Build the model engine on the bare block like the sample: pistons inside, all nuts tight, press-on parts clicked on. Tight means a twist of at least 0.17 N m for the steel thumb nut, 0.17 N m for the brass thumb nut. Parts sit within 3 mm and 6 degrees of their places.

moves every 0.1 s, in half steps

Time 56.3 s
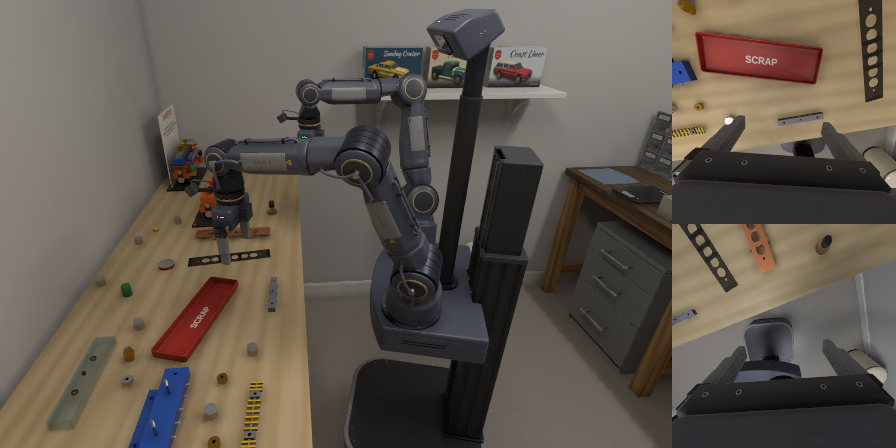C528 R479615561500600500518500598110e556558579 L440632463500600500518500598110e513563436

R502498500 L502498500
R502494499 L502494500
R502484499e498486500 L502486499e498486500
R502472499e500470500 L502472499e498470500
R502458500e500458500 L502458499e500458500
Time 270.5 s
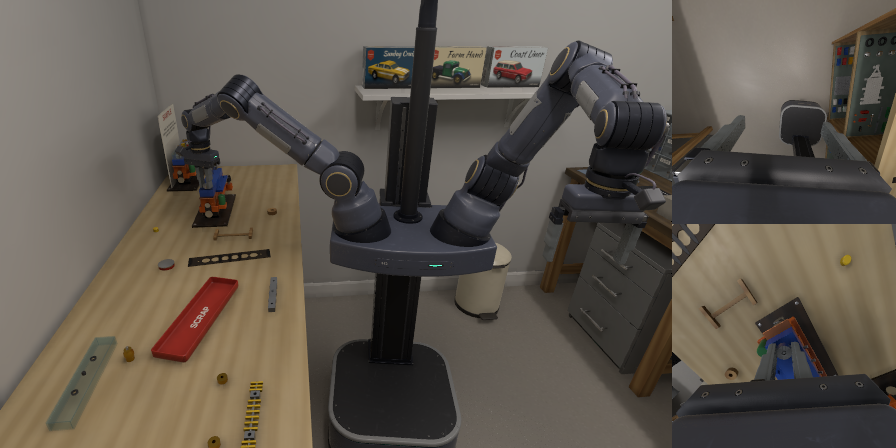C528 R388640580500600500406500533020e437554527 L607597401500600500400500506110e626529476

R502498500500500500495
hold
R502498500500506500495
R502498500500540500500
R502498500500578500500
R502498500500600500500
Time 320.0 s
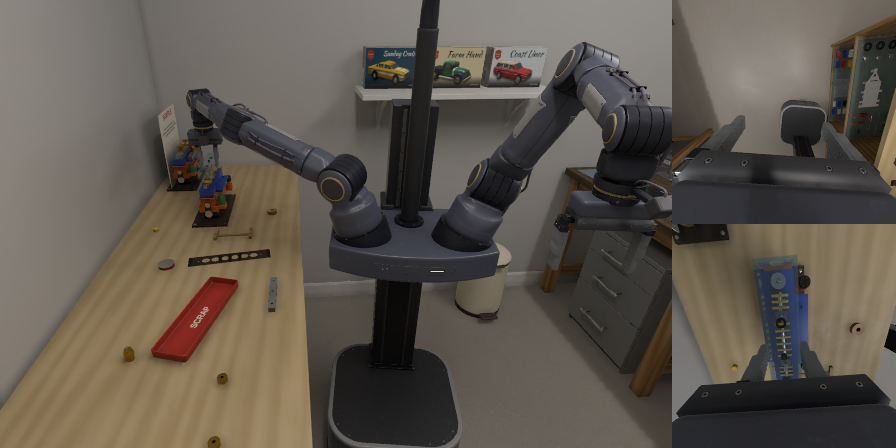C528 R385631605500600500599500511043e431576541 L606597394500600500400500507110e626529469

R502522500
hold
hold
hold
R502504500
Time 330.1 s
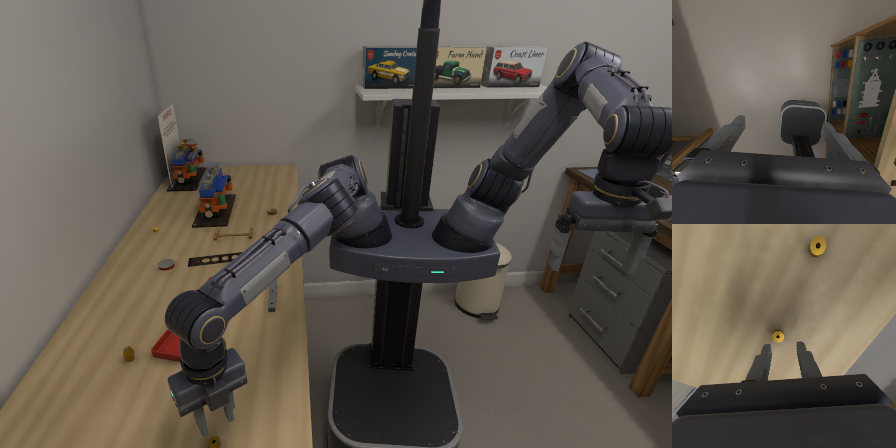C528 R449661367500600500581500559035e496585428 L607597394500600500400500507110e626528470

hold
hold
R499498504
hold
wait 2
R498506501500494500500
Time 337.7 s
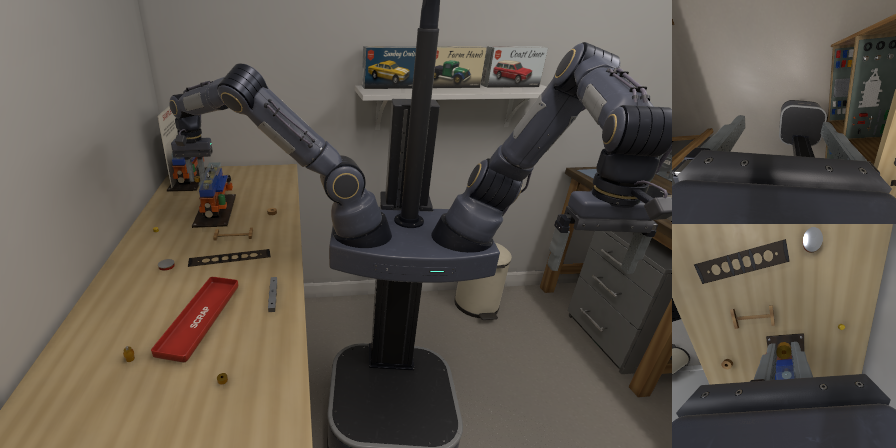C528 R389624557500600500401500489020e444545506 L606597394500600500400500507110e625529470

B461494500
B450492500
B444492500
B446492500
B452493500
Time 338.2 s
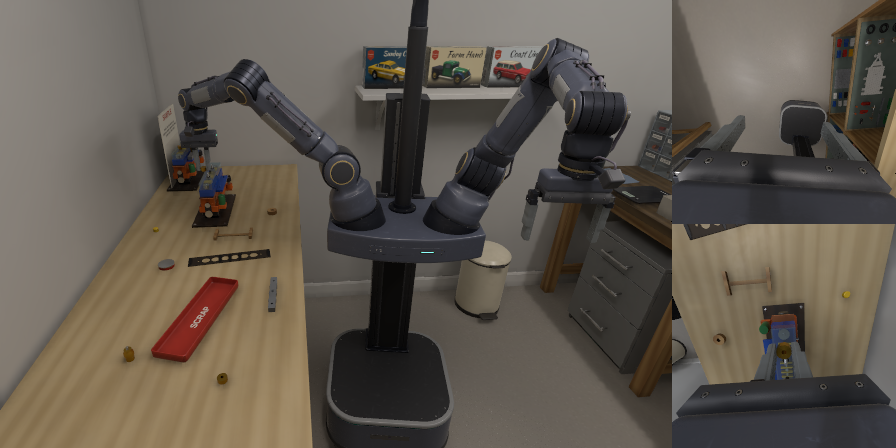C528 R387625581500600500401500489020e442545532 L604597418500600500400500507110e623529496

B463495500
B478497500
hold
hold
hold
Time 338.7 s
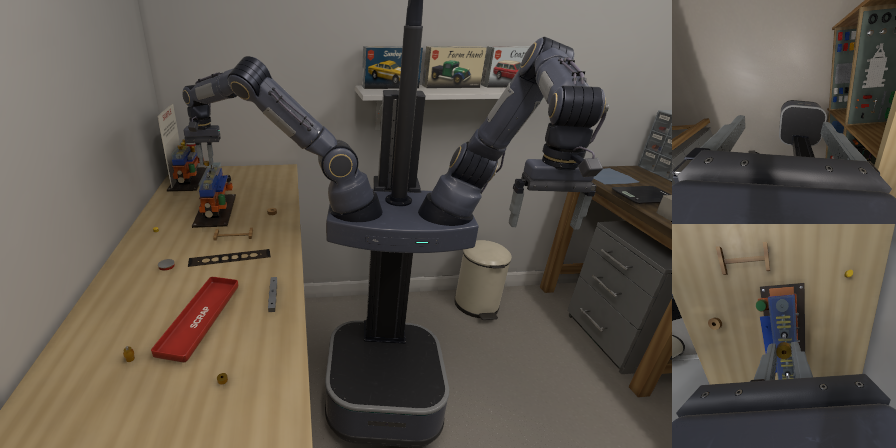C528 R386624594500600500401500489020e441545542 L604597431500600500400500507110e623529506

hold
hold
hold
hold
hold
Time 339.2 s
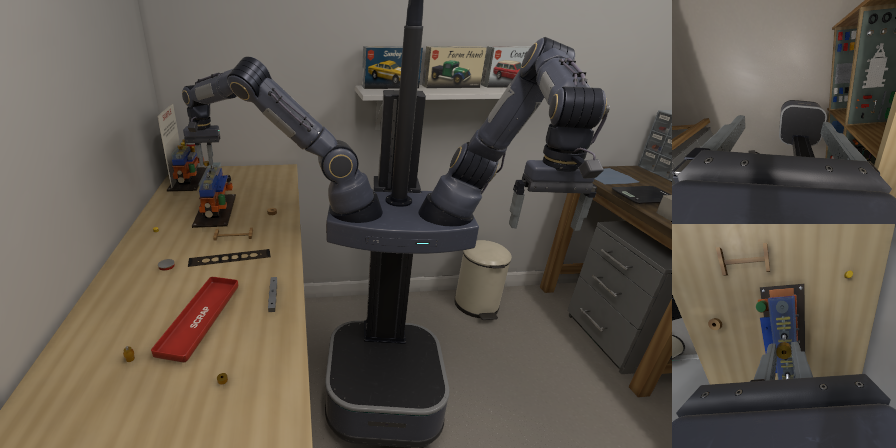C528 R386624594500600500401500489020e441545542 L604597431500600500400500507110e623529506

R502512499
R503524497
R502528499
R502522500
R501518502
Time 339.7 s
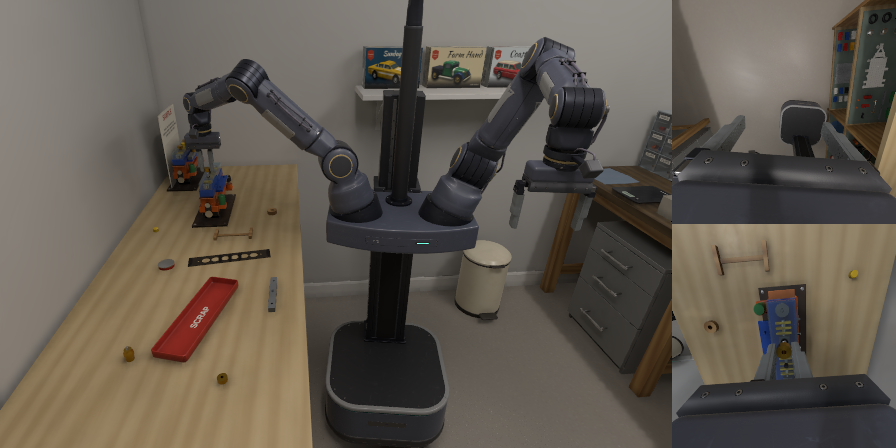C528 R386630593500600500401500489020e440546542 L604597431500600500400500507110e623529506

R502514500
hold
R502502500
hold
hold
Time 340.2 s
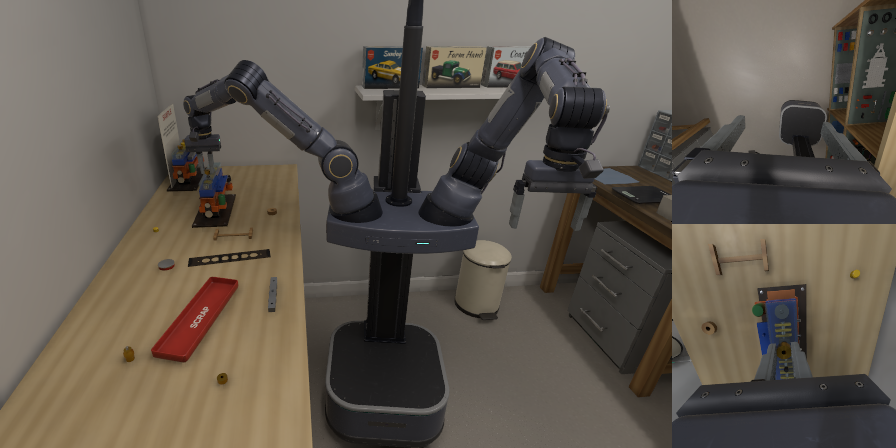C528 R386632593500600500401500489020e439547542 L604597431500600500400500507110e623529506

R501498502500500500505
hold
R501502502
R502510500
R502512500500524500500
R504506501500566500500
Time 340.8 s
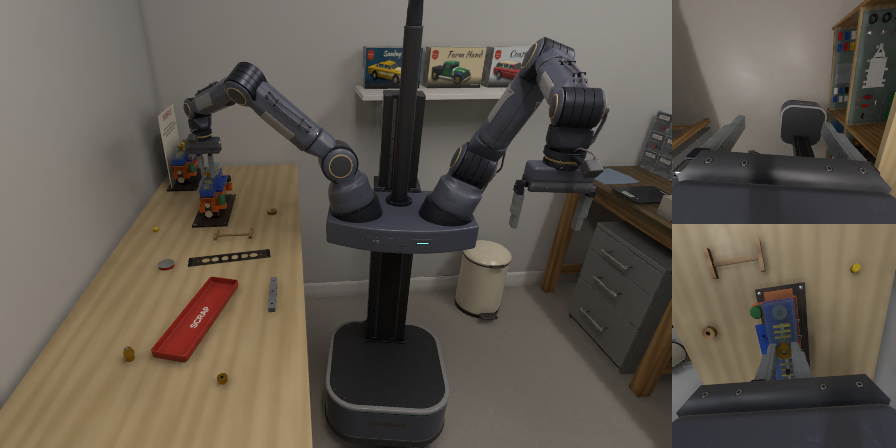C528 R386634593500600500400500501020e438548541 L604597431500600500400500507110e623529506

R502500500500598502500e488516483
R502500500500608500500
R502500500500610500500
R502500500500610500500
R504500501500610500500e487520478
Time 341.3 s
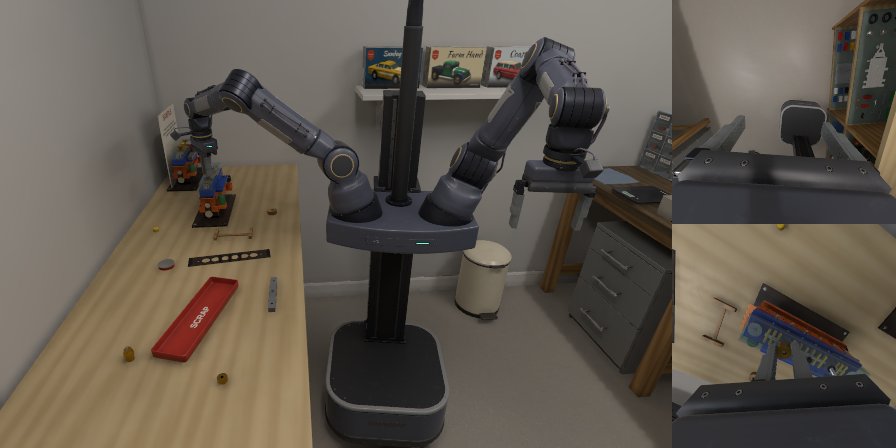C528 R386634593500600500445500584020e436552537 L604597431500600500400500507110e623529506

R504500501500610500500
R504500501500610500500
R504500501500610500500e486524480
R504500499500608500500
R504500499500610498500
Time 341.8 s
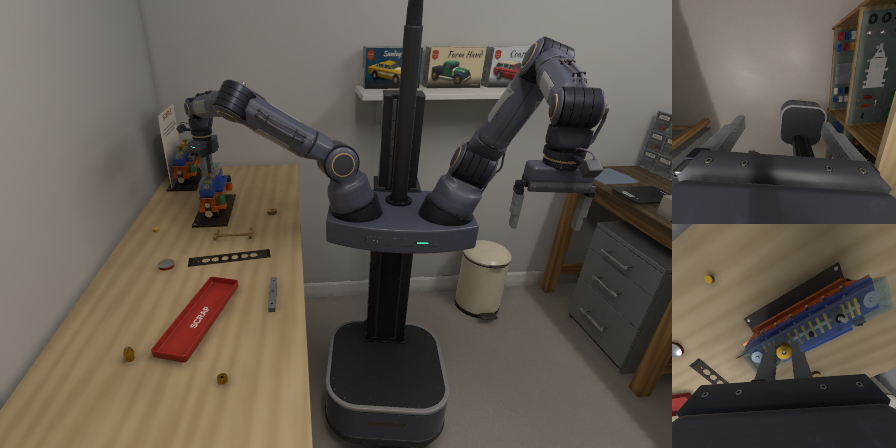C528 R386634593500600500541500591020e432557532 L603597431500600500400500507110e623529506

R504500499500610500500e487526484
R504500499500608500500
R502500499500608500500
R502500499500608500500e486528488
R502500499500610500500
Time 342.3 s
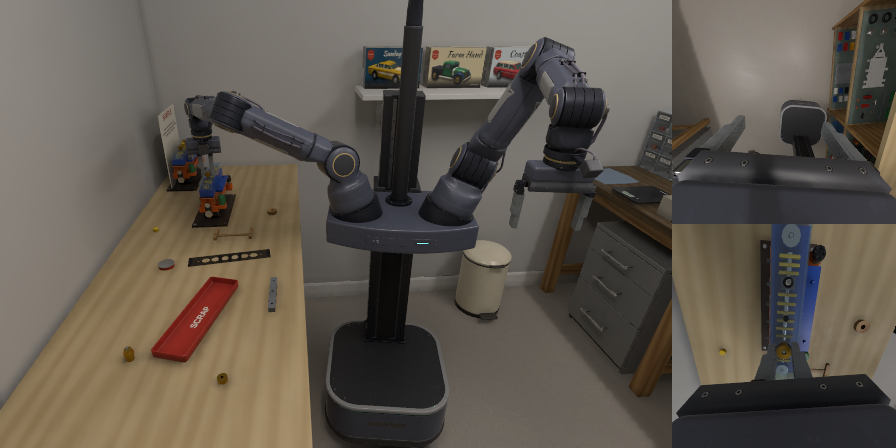C528 R386634593500600501599500516020e429564529 L604597431500600500400500507110e623529506

R502500499500610500500e488528489
R502498499498610500500
R502498499500608500500e490526491
R502498499500610500500
R502498499500610500500e491522494
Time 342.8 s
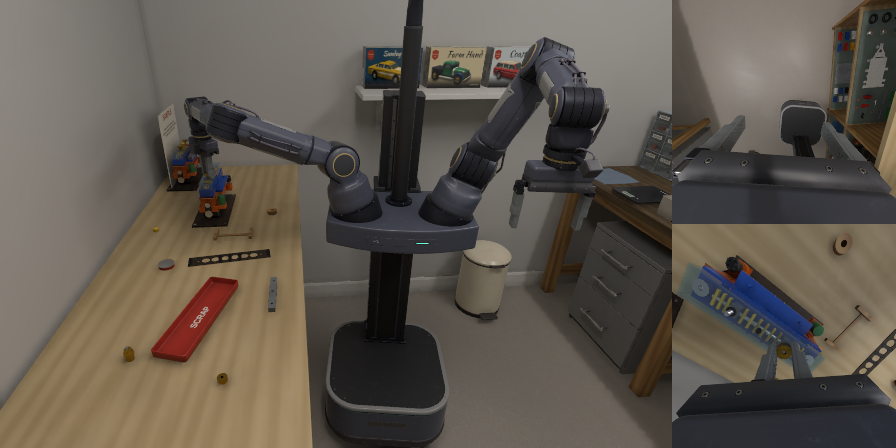C528 R386634593501600500567500426020e427570526 L604597431500600500400500507110e623529506

R502498499500612500500
R502498499500612500500e491524494
R500498498500608502500
R500498498500610502500e493524496
R500498500500612500500
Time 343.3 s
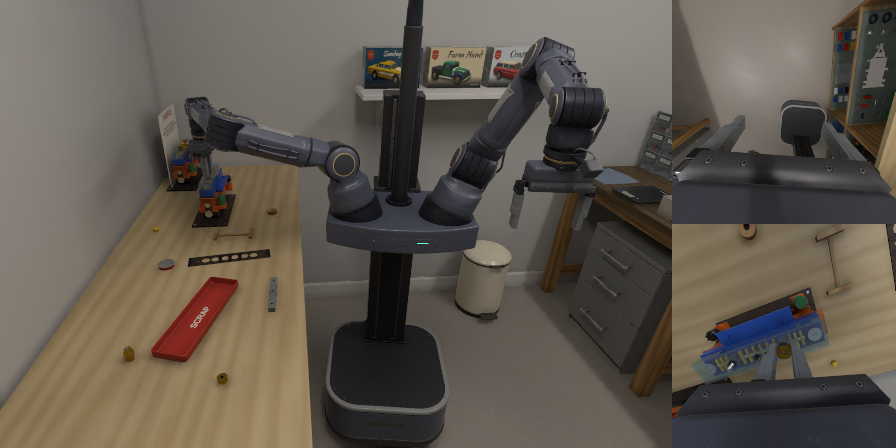C528 R387634593500600500484500401020e425576525 L604597431500600500400500507110e623529506

R502498500500612500500e495520497
R502498500500586500500
R502498500500542500500
hold
hold
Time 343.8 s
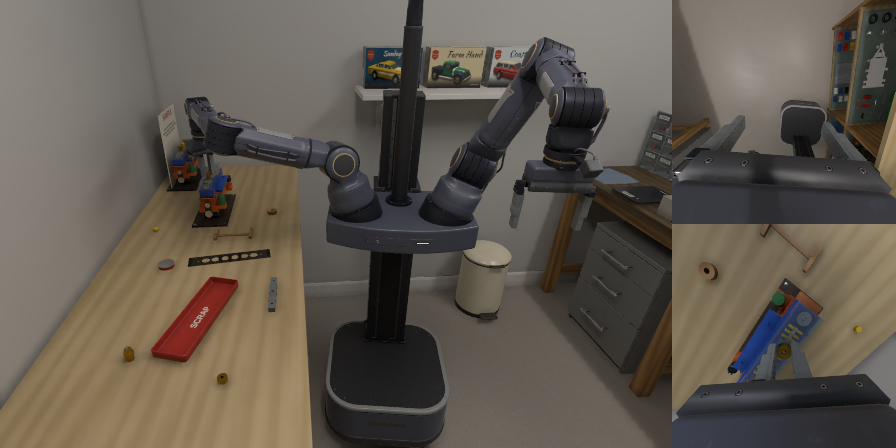C528 R386634593500600500431500428020e424579525 L604597431500600500400500507110e623529506

R502498500500500500510
R502498500500500500508
hold
hold
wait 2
R501498502500492500500
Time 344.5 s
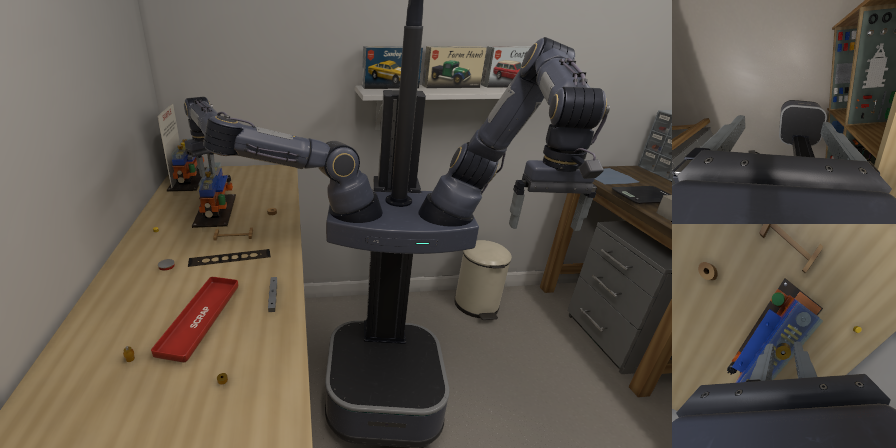C528 R386634593501600500431500428028e424579525 L604597431500600500400500507110e623529506

R501498502500456500500e500500500
R503498503500418500500
R503500503500398500500
R502498500500392502500e506480501
R502498500498392501500
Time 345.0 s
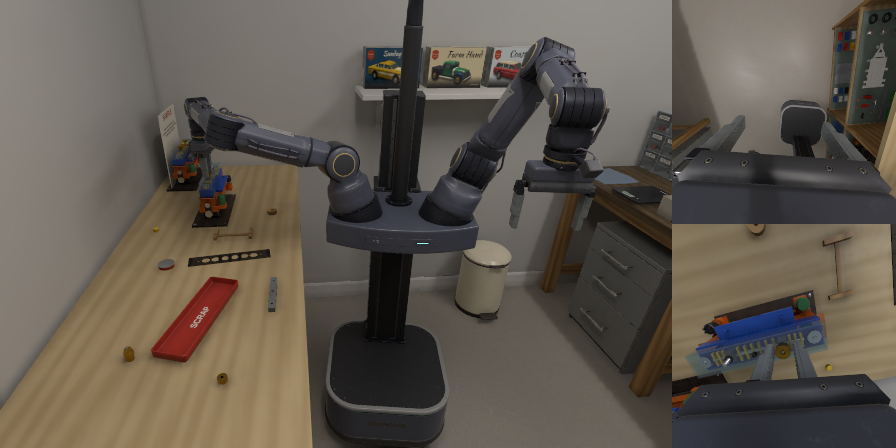C528 R386634593500600500504500400028e425575525 L604597431500600500400500507110e623529506

R501498502500394500500
R503498503500394500500e507482504
R502498500500390500500
R503498503500390500500e507482506
R501498502500392500500
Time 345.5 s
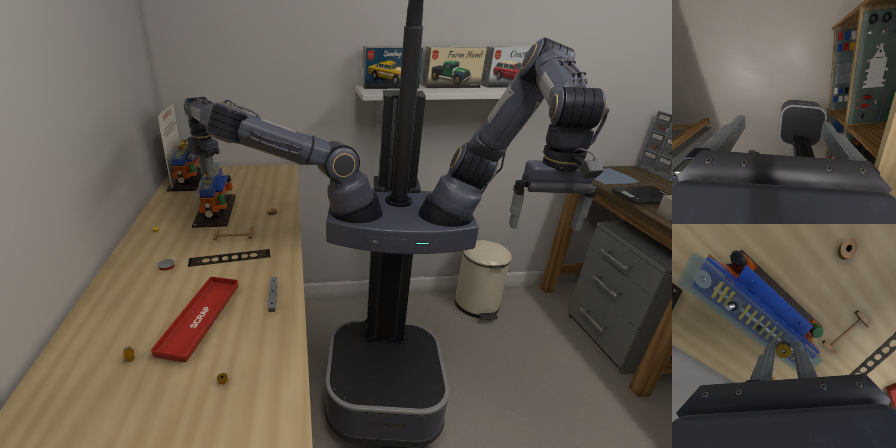C528 R386634593500600500585500447028e427570526 L604597431500600500400500507110e623529506

R503500503498392500500
R501498502498394500500e508478508
R503498503500392500500
R502498500500390500500
R502498500500390500500e510478511
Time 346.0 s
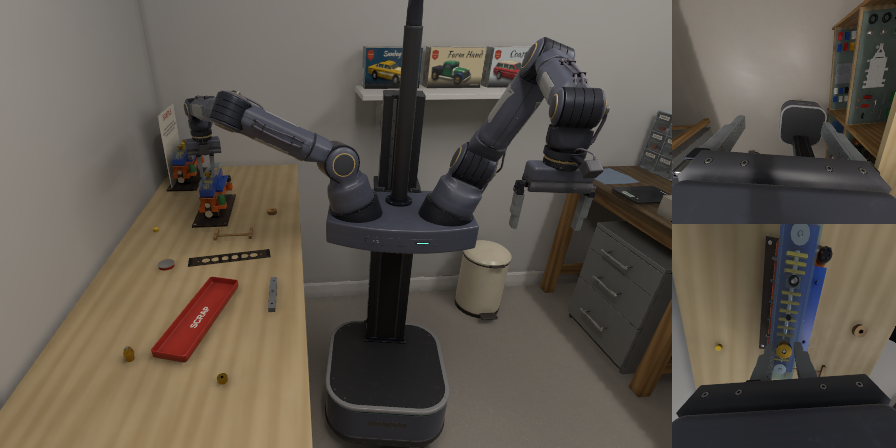C528 R386634593500600500591499542028e429563529 L604597431500600500400500507110e623529506

R501498502500392500500
R503500503500394500500
R503498503498392500500e511476513
R504498501498392500500
R502498500500390500500
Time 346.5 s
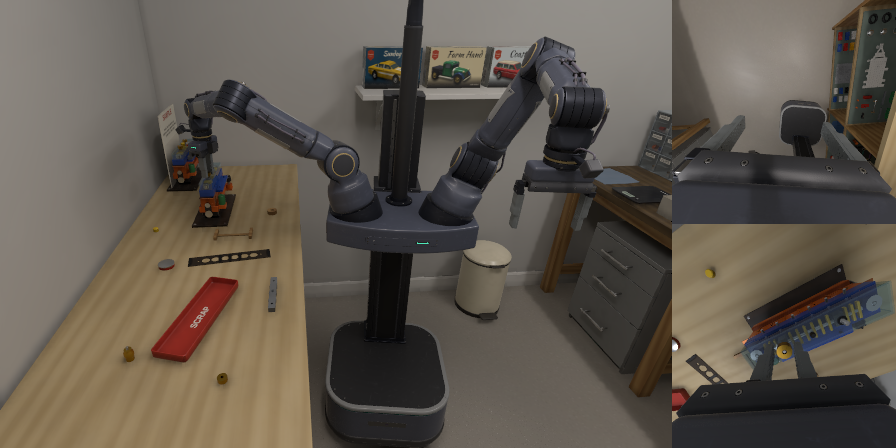C528 R386634593501600500516500599028e432557532 L604597431500600500400500507110e623529506

R502498500500390500500e513480514
R501498502500392500500
R501498502500392500500
R501498502500392500500e510482517
R503498503498394500500
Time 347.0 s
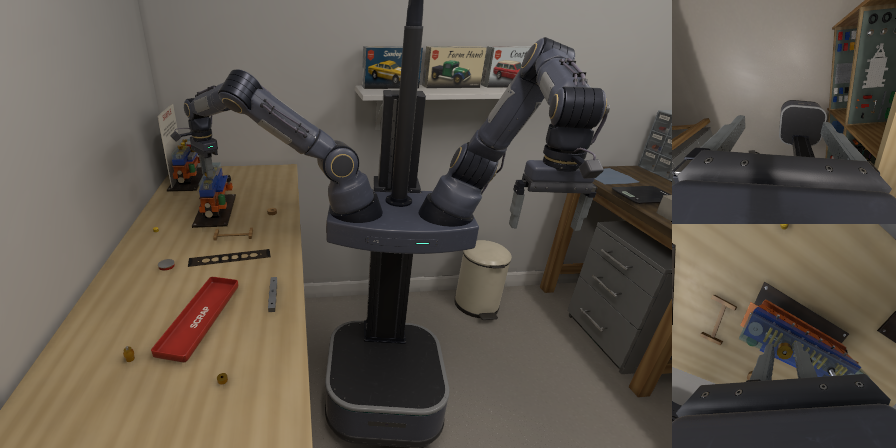C528 R386634593501600500427500568028e435552537 L604597431500600500400500507110e623529506

R501498502498390500500
R501498502500394502500e511484515
R502498500500400502500
R502498500500436500500
R502498500500474500500
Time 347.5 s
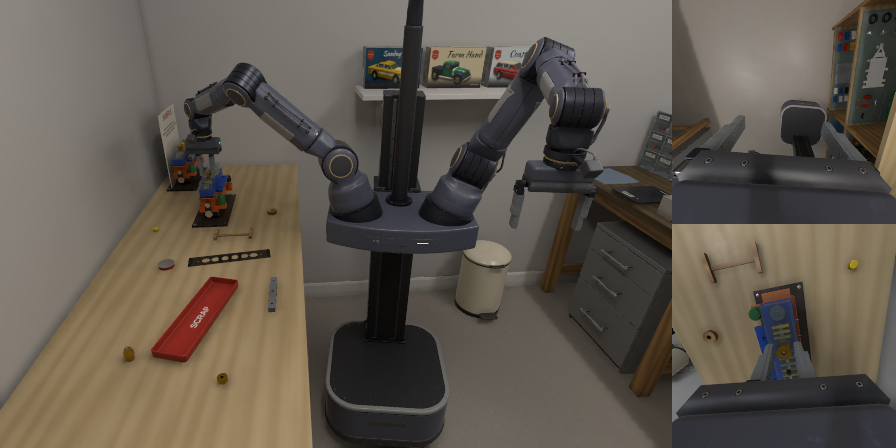C528 R386634593500600500400500498028e438548541 L604597431500600500400500507110e623529506

hold
R504498501500500500495
R503498503
hold
hold
R502498500500500500495
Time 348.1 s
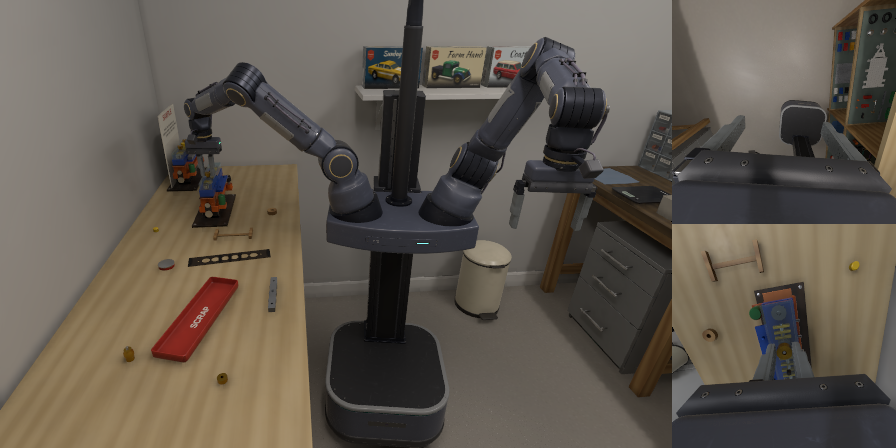C528 R386634593500600500400500497020e438548541 L604597431500600500400500507110e623529506

R502498500500500500495
R502498500500500500495
hold
R502498500500508500495
R502498500500544500500
R502498500500582500500
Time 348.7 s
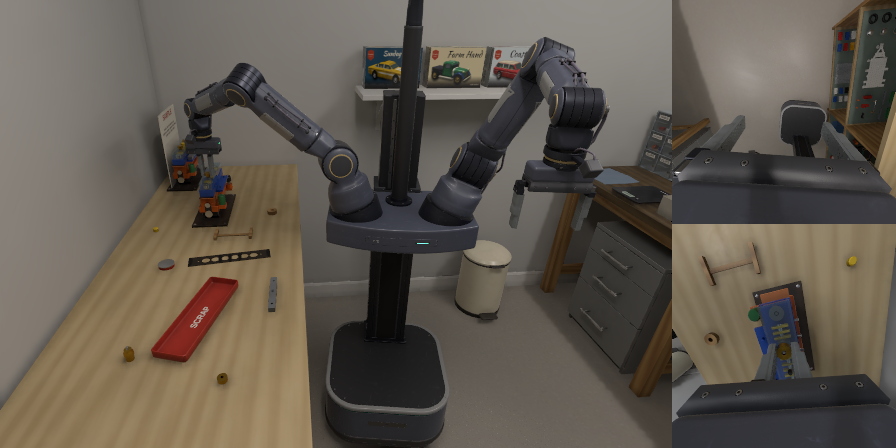C528 R386634593500600500401500510020e438549540 L604597431500600500400500507110e623529506

R502498500500602500500e488516481
R504498501500606500500
R504498501500606500500
R504498501500608500500e488520481
R504498501500606500500
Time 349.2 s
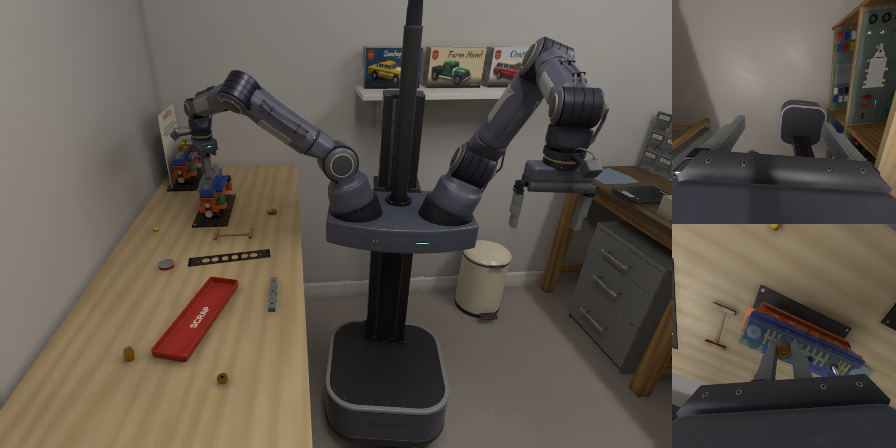C528 R386634593500600500450500587020e435553536 L603597431500600500400500507110e623529506

R504498501500608500500
R504498501500606500500e486524480
R504498499500608500500
R504498499500608500500
R504498499500606498500
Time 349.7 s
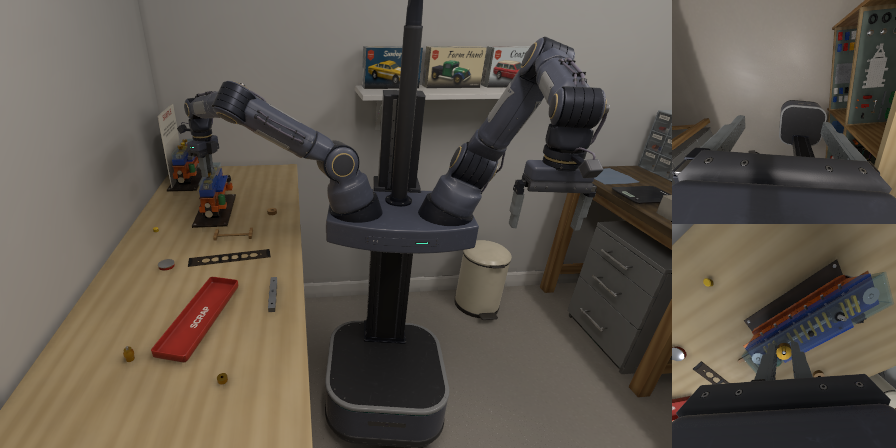C528 R386634593500600500544500590020e432558532 L604597431500600500400500507110e623529506

R504498499500606498500e487528484
R504498499500608500500
R504498499500608500500
R502498499500606500500e489526487
R502498499500606500500
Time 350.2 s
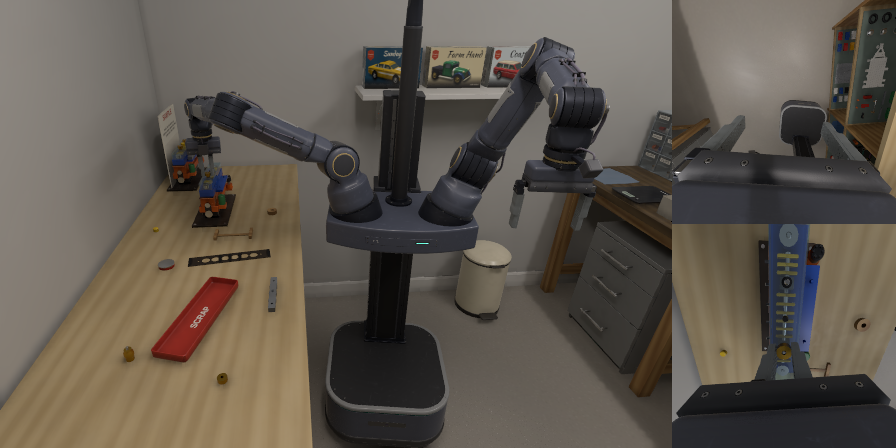C528 R386634593500600500599500514020e429565528 L604597431500600500400500507110e623529506

R502498499500606500500e488528489
R502498499500608500500
R502498499500608500500
R502498499500606500500e491524494
R500498498500608500500
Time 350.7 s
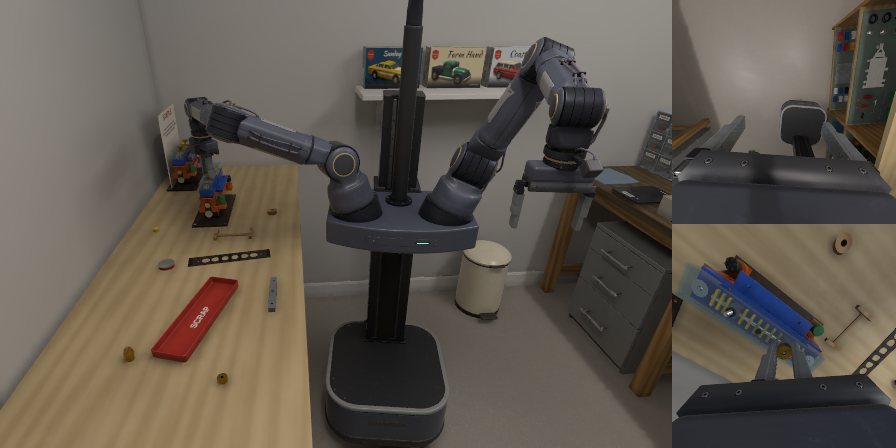C528 R387634593501600500567500426020e426571526 L604597431500600500400500507110e623529506

R500498498500606500500e491526494
R500498498500606502500
R500498498500608502500
R500498500500600500500e495518497
R500498500500564500500
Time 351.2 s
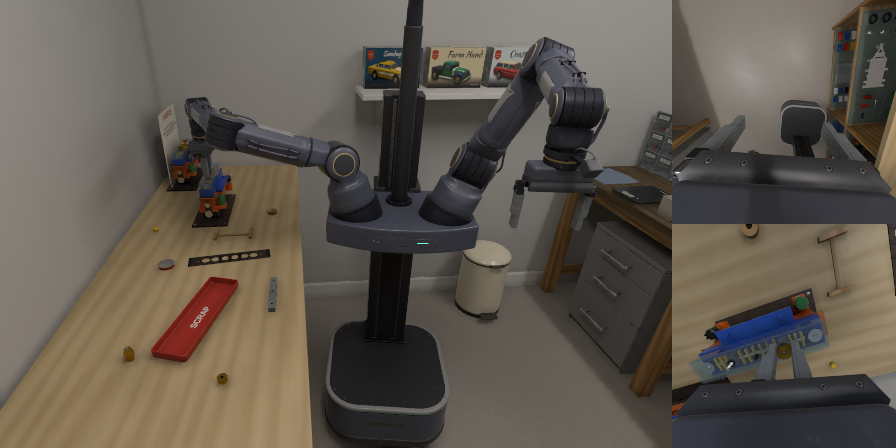C528 R387634593501600500479500402020e424576525 L604597431500600500400500507110e623529506

R500498500500526500500
hold
hold
R500498500500500500510
R500498500500500500508
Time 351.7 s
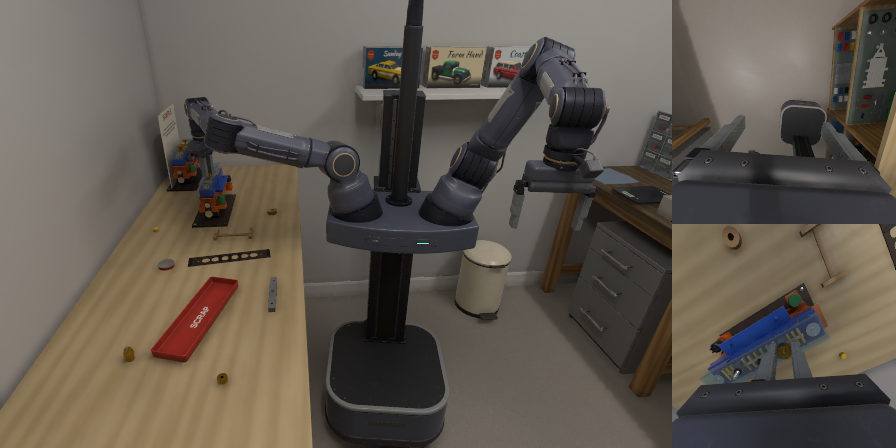C528 R387634593501600500467500406020e424577525 L604597431500600500400500507110e623529506

hold
hold
R502498500
hold
R503498503500492500500
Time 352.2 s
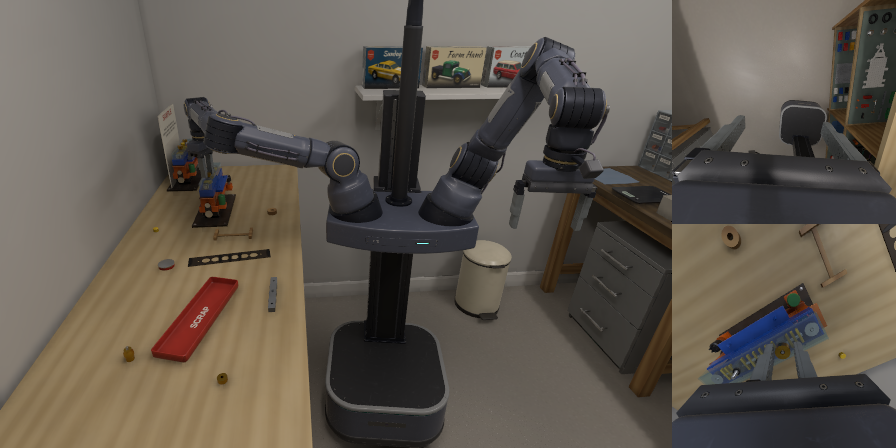C528 R386634593501600500467500406028e424577525 L604597431500600500400500507110e623529506

R503498503500456502500
R501498502500416502500e503488503
R501498502500394500500
R501498502500390500500
R504498501500392500500e507478504
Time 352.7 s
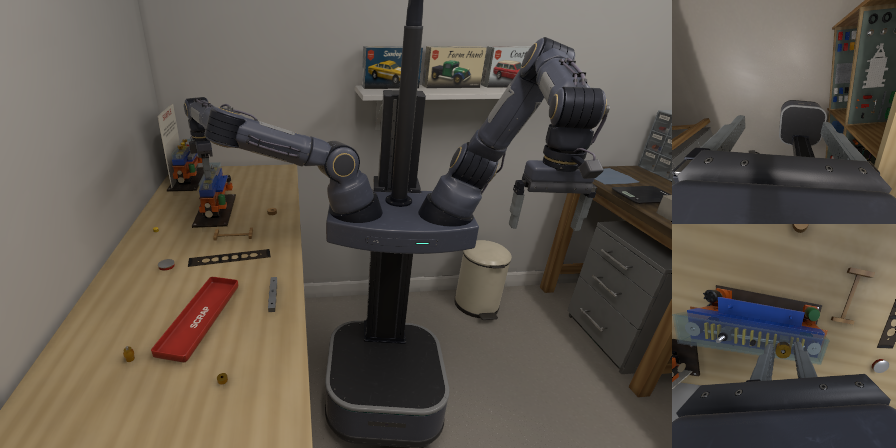C528 R386634593500600500544500410028e426573526 L604597431500600500400500507110e623529506

R504498501500394500500
R502498500500392500500e507480506
R501498502498392500500
R503498503498392500500e506482508
R503498503500390500500
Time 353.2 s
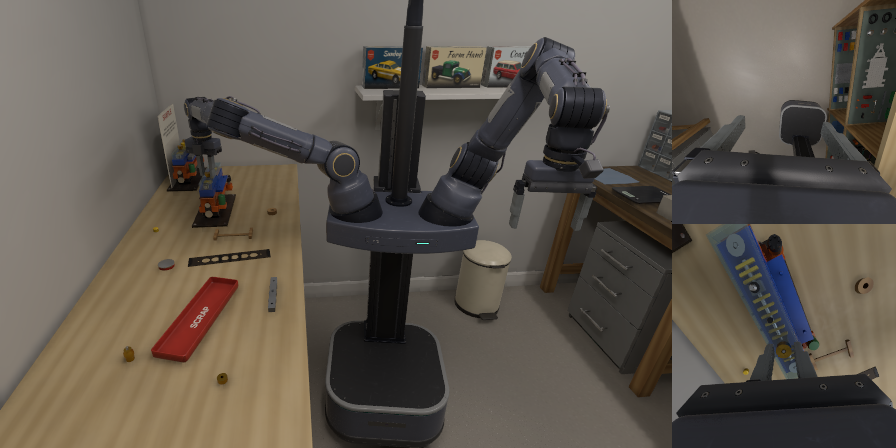C528 R386634593501600500599499488028e428568527 L604597431500600500400500507110e623529506

R501500502500392500500
R501498502500394500500e510476511
R503498503500392500500
R504498501500390500500e510478511
R502498500498392500500
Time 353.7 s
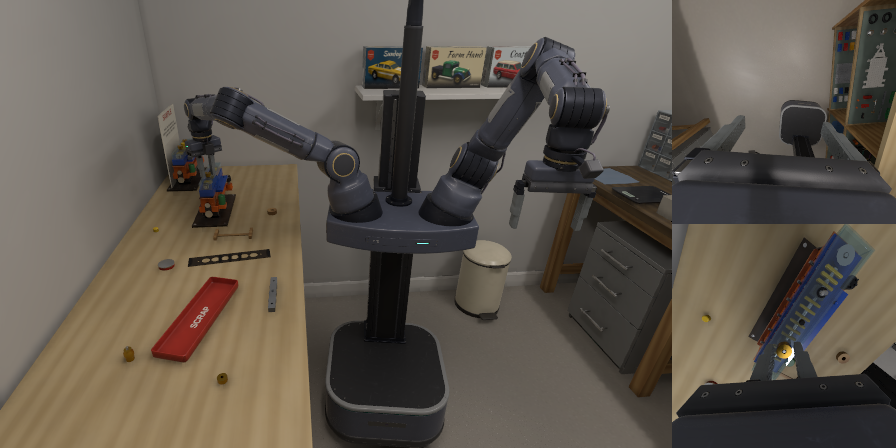C528 R386634593500600500566499576028e430561530 L604597431500600500400500507110e623529506

R501498502498392500500
R501498502500392500500e511478515
R501498502500392500500
R502498500500390500500
R503498503500392500500e513480516
